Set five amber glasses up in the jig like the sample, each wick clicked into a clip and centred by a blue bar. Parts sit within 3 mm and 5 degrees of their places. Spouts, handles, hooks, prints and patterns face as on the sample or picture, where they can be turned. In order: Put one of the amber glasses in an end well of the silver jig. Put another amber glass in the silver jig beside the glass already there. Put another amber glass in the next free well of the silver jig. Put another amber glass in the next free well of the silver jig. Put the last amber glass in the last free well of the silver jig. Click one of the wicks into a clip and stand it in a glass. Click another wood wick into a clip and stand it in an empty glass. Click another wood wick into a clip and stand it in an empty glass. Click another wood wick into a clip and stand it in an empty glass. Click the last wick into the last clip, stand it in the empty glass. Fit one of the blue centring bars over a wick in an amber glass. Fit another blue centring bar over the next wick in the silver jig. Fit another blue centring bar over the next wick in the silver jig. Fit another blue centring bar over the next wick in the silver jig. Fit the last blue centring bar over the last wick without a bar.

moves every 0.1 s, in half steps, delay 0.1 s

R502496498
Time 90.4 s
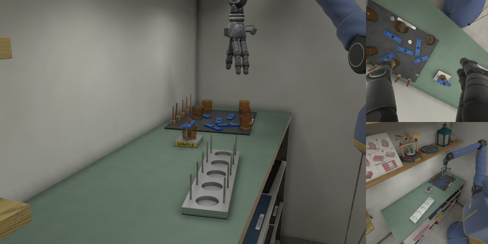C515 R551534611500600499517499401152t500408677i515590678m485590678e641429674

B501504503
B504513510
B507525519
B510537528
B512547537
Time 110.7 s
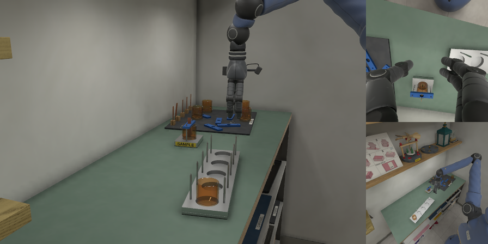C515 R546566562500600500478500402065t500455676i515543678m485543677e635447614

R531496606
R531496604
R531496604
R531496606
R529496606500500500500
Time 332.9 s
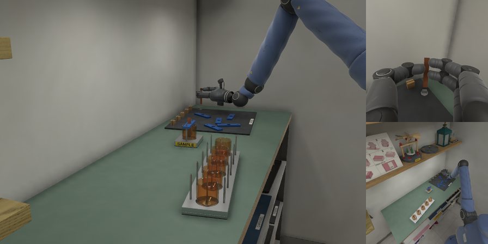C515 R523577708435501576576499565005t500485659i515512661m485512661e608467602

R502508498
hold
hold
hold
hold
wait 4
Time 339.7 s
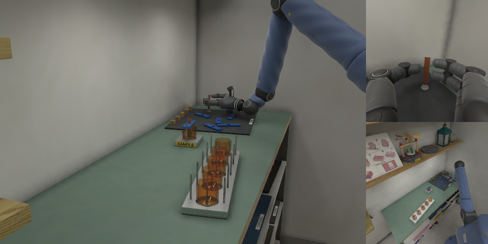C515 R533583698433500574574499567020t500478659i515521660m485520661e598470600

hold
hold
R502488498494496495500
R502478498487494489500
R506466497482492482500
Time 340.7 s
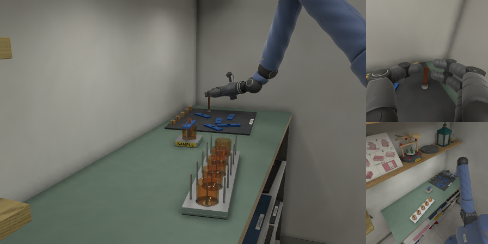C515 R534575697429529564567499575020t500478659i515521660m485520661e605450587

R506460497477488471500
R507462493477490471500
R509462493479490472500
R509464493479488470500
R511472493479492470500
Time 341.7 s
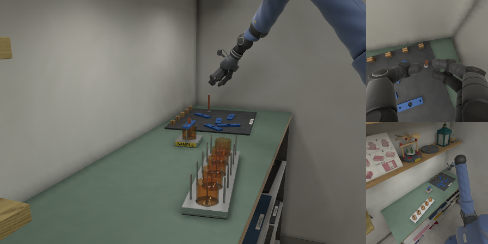C515 R539563694454582534559500581020t500478659i515521660m485520661e598437567

R517492496477512471500
R517494496477512473500
R517494494477512473500
R517494494477512473500
R517492494475512475500
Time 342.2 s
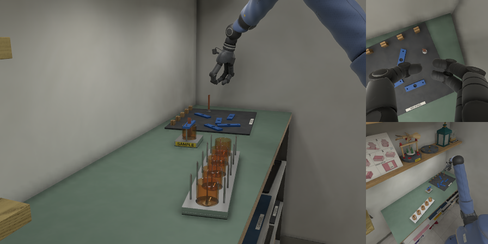C515 R543562692480596519567500574020t500478659i515521660m485520661e594441569

R517494496476510477500
R514496498480508480500
R510498497485506486500
hold
hold
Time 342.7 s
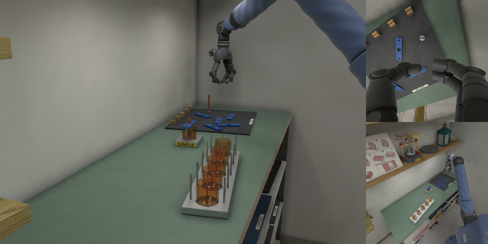C515 R547562691499600501574500568020t500478659i515521660m485520661e595448578

R502496498500500500500
hold
hold
hold
R502496498
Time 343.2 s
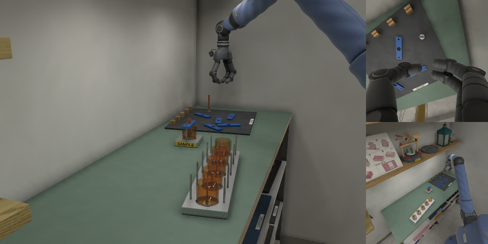C515 R547562691500600500574500567020t500478659i515521660m485520661e595449579

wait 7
R504498498e492514515
Re490508517
R502498498e490502519
Re490496521
Re488494521
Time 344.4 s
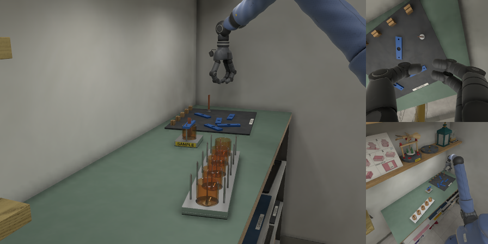C515 R547562690500600500574500567020t500478659i515521660m485520661e594447579

R502498498500500500500e486492521
Re486490521
Re486488521
Re486490521
Re486490521
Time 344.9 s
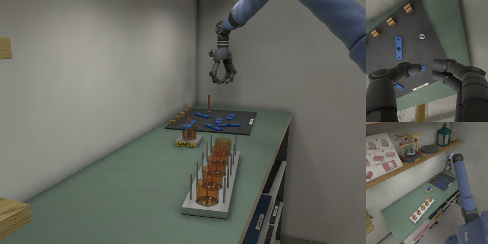C515 R547562690500600500574500567020t500478659i515521660m485520661e591441581

R504496498e488492521
Re490494521
R502496498e490498519
R502494500e492500517
Re494504515
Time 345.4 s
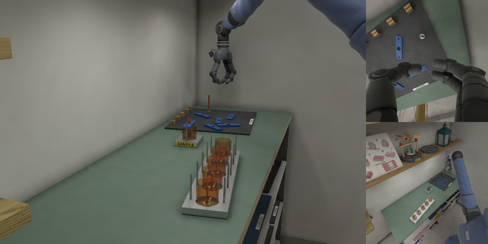C515 R547562690500600500574500567020t500478659i515521660m485520661e588435583

hold
hold
hold
hold
Rt500499501i500501501m500501501
Rt500490509i500511509m500511509
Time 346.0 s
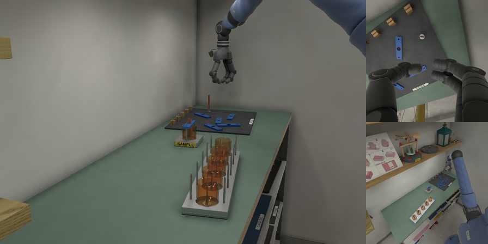C515 R547562690500600500574500567020t500478659i515521660m485520661e587434583

Rt500469519i500535519m500535519
Rt500446518i500555517m500555517
Rt500445508i500550508m500551508
Rt500464499i500530500
Rt500483496i500515498m500516497
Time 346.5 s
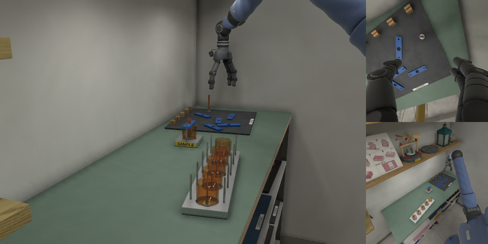C515 R547562690500600500574500567137t500419680i515578681m485579681e587434583

Rt500494498i500509498m500509498
R502496498t500497499
R502496498500502500500t500505499i500496499m500495499
R500496500500510498500t500512500i500489500m500488500
R498498502500520498500t500511499i500489499
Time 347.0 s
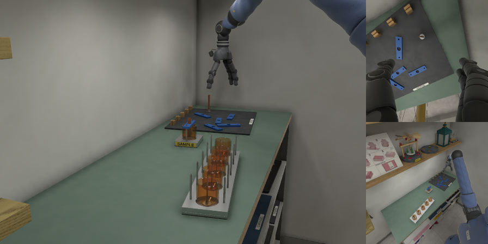C515 R547561690500600500575500566150t500413677i515585679m485585679e587434583

R494500501500530498500t500510499i500490499m500490499
R494500501500536496500t500507500i500489500m500490500
R494500501500538496500t500506500i500488500m500489499
R494500501500538496500t500506500i500488500m500489500
R494500503498538496500t500507500i500488500m500489500
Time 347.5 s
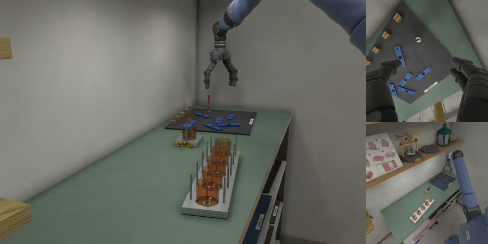C515 R545562691503600499591497541117t500427677i515567678m485568678e589434585

R494500503498536496500t500507500i500488500m500488500
R492500503498536496500t500508500i500488500m500488500
R492500503498538496500t500509500i500488500m500488500
R494500503498538496500t500509500i500488500m500488500
R494500503498536498500t500509500i500488500m500488500
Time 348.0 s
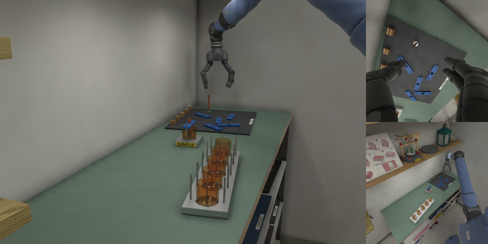C515 R543563693507600496600494506087t500439677i515548678m485550678e591437589

R494498503498536498500t500509500i500488500m500488500
R496498504498538496500t500509500i500488500m500488500
R494500501498538496500t500512500i500488500m500488500
R492502503498536498500t500512500i500488500m500488500
R494502503496536498500t500512500i500488500m500488500
